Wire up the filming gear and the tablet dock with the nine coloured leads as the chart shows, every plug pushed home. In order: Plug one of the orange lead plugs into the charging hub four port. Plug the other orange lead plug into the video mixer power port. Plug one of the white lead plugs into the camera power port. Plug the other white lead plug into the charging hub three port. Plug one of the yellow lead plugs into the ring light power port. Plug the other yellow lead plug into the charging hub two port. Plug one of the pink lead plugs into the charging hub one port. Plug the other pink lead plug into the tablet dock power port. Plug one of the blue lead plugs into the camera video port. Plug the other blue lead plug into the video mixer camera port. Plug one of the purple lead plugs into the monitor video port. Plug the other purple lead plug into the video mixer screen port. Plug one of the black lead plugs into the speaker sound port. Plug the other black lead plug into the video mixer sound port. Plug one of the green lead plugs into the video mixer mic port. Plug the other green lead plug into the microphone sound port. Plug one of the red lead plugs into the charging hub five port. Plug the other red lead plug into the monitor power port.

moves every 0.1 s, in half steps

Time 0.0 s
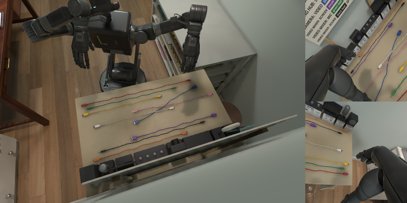C566 R426670386500600500488500401096t515488623i521606624m504606625r487607622l472604602e358658417 L546668382500600500512500599096t515512623i521394624m504394625r487393622l472396602e565669464

R498498502 L498498502
Lm500502500
Li498500500m500519499r500511501l500502501
L498496504i496500500m500544485r500542494l502524507
Li495500500m502556462r502564467l506554496
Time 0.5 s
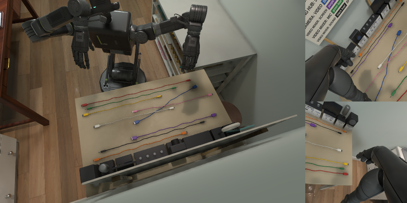C566 R426670386500600500488500401096t515488623i521606624m504606625r487607622l472604602e358658417 L546668383500600500512500599087t515512623i518395624m504426618r487420621l473409608e565669464

Lm502543456r503553448l507562468
Li498500500m502519467r502525453l504539454
Lr501504475l501513464
Lm500501493l501500483
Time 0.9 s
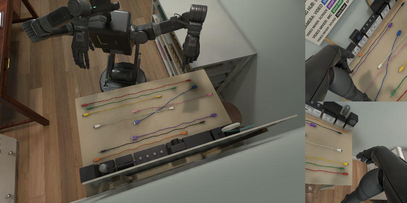C566 R426670386500600500488500401096t515488623i521606624m504606625r487607622l472604602e358658417 L546668383500600500512500599072t515512623i516395624m506456578r490460568l478461564e565669464

Lm500500496r500500498l501500495
Rm500498500 Lr500500498l501500496
Ri498500500m500481499r500489501l500498501 Ll500500498
Ri496500500m500456485r500458494l502476507
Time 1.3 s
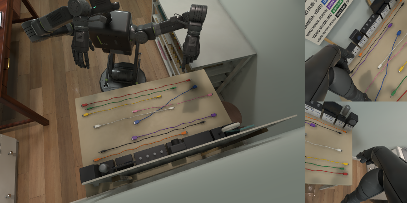C566 R426670386500600500488500401096t515488623i520606624m504595625r487601622l472603603e358658417 L546668383500600500512500599072t515512623i516395624m506456575r490460566l479461560e565669464

Ri495500500m502444462r502436467l506446496
Rm502457456r503447447l507438468
Ri498500500m502481467r502475452l504461454
Rm501495486l501487464
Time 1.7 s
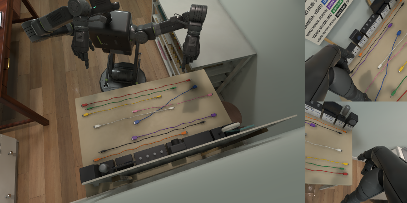C566 R426670386500600500488500401071t515488623i516604624m506544580r490540570l478538570e358658417 L546668383500600500512500599072t515512623i516395624m506456575r490460566l478461560e565669464

Rm500498493l501500483
Rm500500495r500500498l501500495
Rl501500496 L500498502
Rl500500498 L506502502500498500500
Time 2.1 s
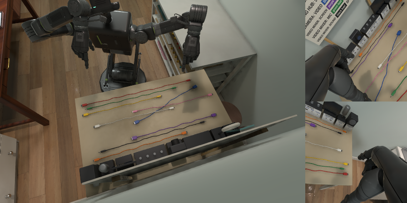C566 R426670386500600500488500401072t515488623i516605624m506544574r490540567l479539561e358658417 L546668383500600500512500599072t515512623i516395624m506456575r490460566l478461560e565669464

L516508503500496502500
L526516503500494506500
L538524502500492508500
L546532498500492510500e516544499
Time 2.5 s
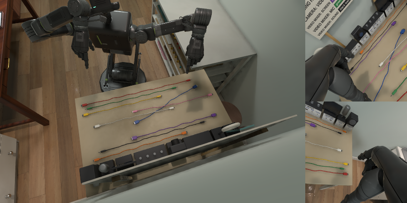C566 R426670386500600500488500401072t515488623i516605624m506544574r490540567l478539560e358658417 L553673382495600500507501600072t515512623i516395624m506456575r490460566l478461560e567674464

L550544496502490510500e516550497
L548554492504490512500e516560491
L547564486503490514500e517570481
L539574480505492514500e513576473
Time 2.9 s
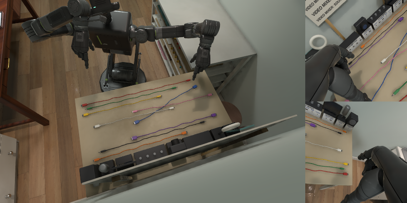C566 R426670386500600500488500401072t515488623i516605624m506544574r490540567l478539560e358658417 L563686380484599501500499600072t515512623i516395624m506456575r490460566l478461560e571687462

L527584469508494512500e508578462
L512590458510498512500e502580452
L494588446510500510500e494574438
L473586435510504508500e483572423
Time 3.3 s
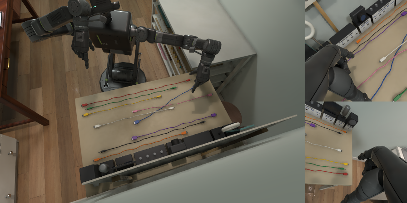C566 R426670386500600500488500401072t515488623i516605624m506544574r490540567l478539560e358658417 L565705370476597508499492600072t515512623i516395624m506456575r490460566l478461560e571703452

L447578422510510504500
L425566415510514500500
R498498504 L404550410510516494500
L380542407512516490500e438520391
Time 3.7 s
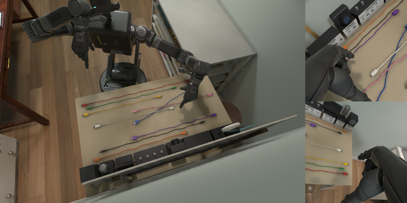C566 R426670386500600500488500401072t515488623i516605624m506544574r490540567l478539560e358658417 L547719351477596518510484598072t515512623i516395624m506456575r490460566l478461560e563715430

L357534410512516488500e430504395
L343524418511516484500e420492397
L335512425507516478500e410480400
L332502437505512472500e404468410
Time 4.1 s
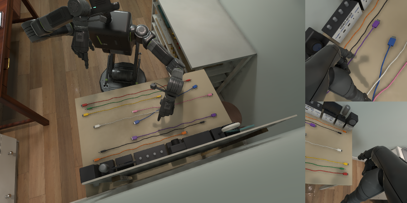C566 R426670386500600500488500401072t515488623i516605624m506544574r490540567l478539560e358658417 L515723334493596528518474595072t515512623i516395624m506456575r490460566l478461560e546714408

L334500451501508470500e403462422
L339500464499506470500e401460434
L351498474495504470500e402456446
L361490480489502468500e402452456
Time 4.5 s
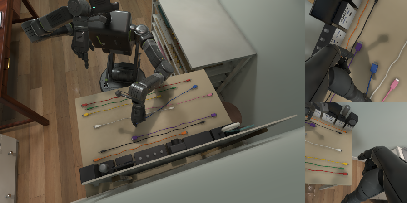C566 R426670386500600500488500401072t515488623i516605624m506544574r490540567l478539560e359657417 L483724326517595527516470594072t515512623i516395624m506456575r490460566l478461560e525705393

L374484487485502467500e405452466
L390480492483500469500e411452476
L402478494479500469500e415452485
L414474497477500471500e422454493
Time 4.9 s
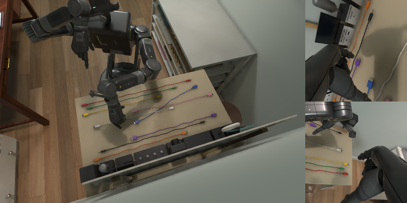C566 R425670386500600500488500401072t515488623i516605624m506544574r490540567l478539560e359657417 L461720323539591515510480597072t515512623i516395624m506456575r490460566l478461560e506694388

L426472501477500475500e430460497
L440474502479500479500e438466500
L452474502481500481500e450470504
L460478502483500483500e454476504
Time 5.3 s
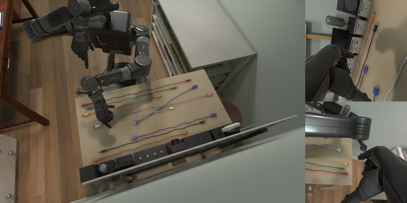C566 R425670386500600500488500401072t515488623i516605624m506544574r490540567l478539560e359658417 L449714323553585502507493599072t515512623i516395624m506456575r490460566l478461560e493686388

L468480503484500487500e464482505
L478484503488500492500e474488503
L490490502e484494501
L496494502498500498500
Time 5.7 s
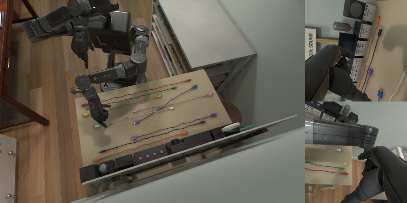C566 R425670386500600500488500401072t515488623i516605624m506544574r490540567l478539560e359658417 L446712322557582496507499600072t515512623i516395624m506456575r490460566l478461560e487683388

L500496502
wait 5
L500496504
hold
L502496504
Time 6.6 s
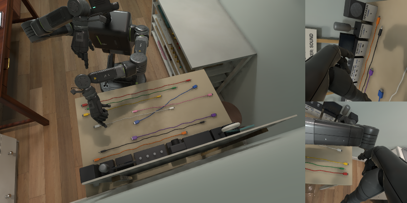C566 R425670386500600500488500401072t515488623i516605624m506544574r490540567l478539560e359658417 L445712322557582496507500600072t515512623i516395624m506456575r490460566l478461560e487683389

hold
hold
hold
R500498502500502498500
R500498500498504496500
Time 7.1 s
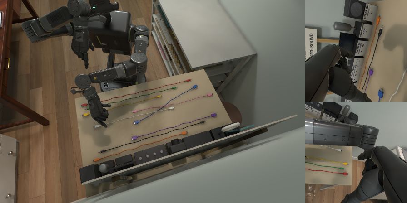C566 R425670386501600500487500401072t515488623i516605624m506544574r490540567l478539560e359658417 L446712323557582496507500600072t515512623i516395624m506456575r490460566l478461560e487683389

R498496496498506494500
R496496492498508490500
R496496490497512486500
R496496488495514484500
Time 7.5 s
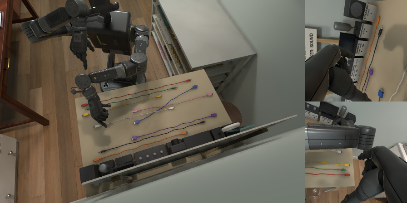C566 R425669384508600498481500402072t515488623i516605624m506544574r490540567l478539560e357659416 L446712323557582496507500600072t515512623i516395624m506456575r490460566l478461560e487683389

R495496484495516482500e490518492
R493496482495520478500e486524489
R491494478495524474500e486524489
R489492476495526472500e482522493 L500496502
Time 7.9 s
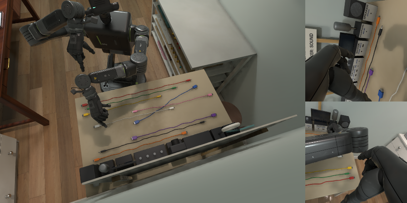C566 R424669379523597492467500406072t515488623i516605624m506544574r490540567l478539560e355662415 L446711323557582496507500600072t515512623i516395624m506456575r490460566l478461560e487683389

R485492473495528470500e480524493
R483492469493530466500e478528493
R481492465492532462500e472532495
R476496461494536458500e470540493
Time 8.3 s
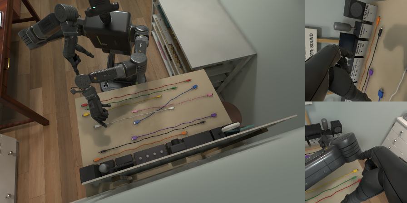C566 R421667372544588481448507415072t515488623i516605624m506544574r490540567l478539560e350668414 L445712323557582496507499600072t515512623i516395624m506456575r490460566l478461560e487683388

R470496455492536452500e466546493
R464510447490534448500
R468526445486522451500
R480544453483504463500e444574508
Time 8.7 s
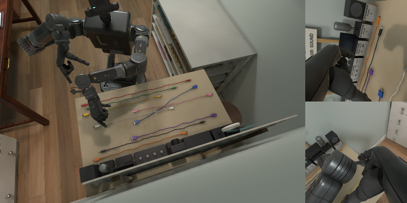C566 R415669360566566463436523427072t515488623i516605624m506544574r490540567l478539560e341680413 L445711323557582496507500600072t515512623i516395624m506456575r490460566l478461560e487683389

R497554466483486477500e445570514
R511556478485478485500e453556518
R519556483488476488500e461544518
R523548483493476484500e465532521
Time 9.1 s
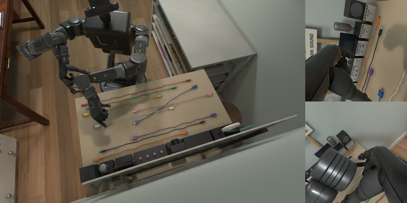C566 R417680354578552466449523417072t515488623i516605624m506544574r490540567l478539560e331692416 L445711323557582496507500600072t515512623i516395624m506456575r490460566l478461560e487683389

R523542477497478480500e473516519
R519534471499482478500e479504517
R511526466501488474500e481496517
R502520460501492470500e483490517
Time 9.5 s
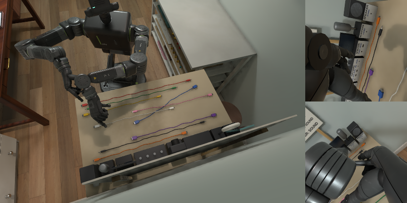C566 R421688348590538477465530411072t515488623i516605624m506544574r490540567l478539560e326693420 L445711323557582496507500600072t515512623i516395624m506456575r490460566l478461560e487683389

R490516456501494466500e483490517
R474514451499498464500e483492517
R458508448495504464500e481494519
R442504448493508464500e481492521
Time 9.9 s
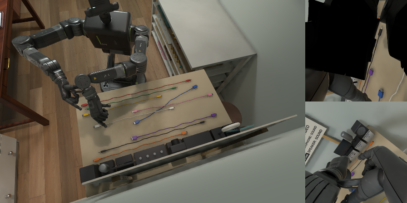C566 R417690337597514479475537410072t515488623i516605624m506544574r490540567l478539560e322691424 L445712322558582496507500600072t515512623i516395624m506456575r490460566l478461560e487683389

R428500447490512462500e483494519
R414494449488516459500e483492521
R400490450486520455500e485498515
R394474452486524447500e490504512
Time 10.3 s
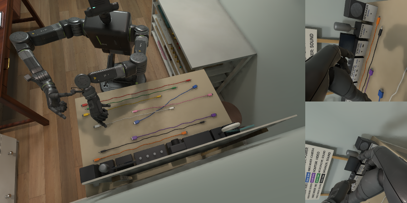C566 R398689326593483469477536410072t515488623i516605624m506544574r490540567l478539560e318690429 L445711323558582496507500600072t515512623i516395624m506456575r490460566l478461560e487683389

R404460450493524434500e500510498
R428450451501520426500e513516480
R456452454509514422500e519526473
R466460457515512423500e523528469
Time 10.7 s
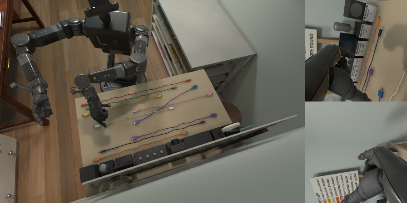C566 R382680316572445458483545412072t515488623i516605624m506544574r490540567l478539560e319693427 L445712323558582496507500600072t515512623i516395624m506456575r490460566l478461560e487683389

R460470458517512423500e523526471
R442478460519514425500e521520475
R426488459521516425500e517516481
R413492465519520425500e515506487
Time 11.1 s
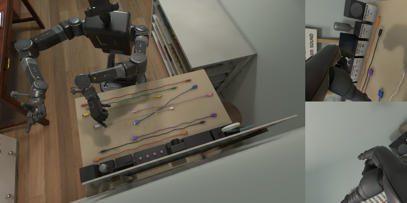C566 R369674306529423444504560420072t515488623i516605624m506544574r490540567l478539560e323697423 L445711323558582496507500600072t515512623i516395624m506456575r490460566l478461560e487683389

R403500470519522425500e512500488
R399504478519522429500
R401514484519522429500
R408520488517524431500
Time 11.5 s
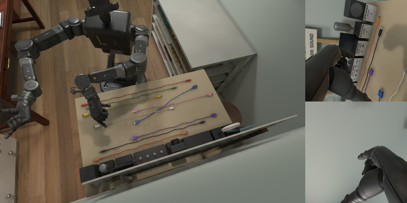C566 R343676299472432432529561427072t515488623i516605624m506544574r490540567l478539560e324696422 L445711323558582496507500600072t515512623i516395624m506456575r490460566l478461560e487682389

R418526495515524433500
R428530499515522433500
R438536506515520435500
R446538508515520437500e508484494
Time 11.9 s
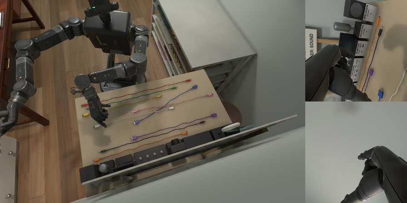C566 R325684298435463434545551427072t515488623i516605624m506544574r490540567l478539560e325695421 L445711323558582496507500600072t515512623i516395624m506456575r490460566l478461560e487682389

R455542512516518439500
R467540513514518443500
R477540515514516445500e508494492
R487540516514514445500e508490494
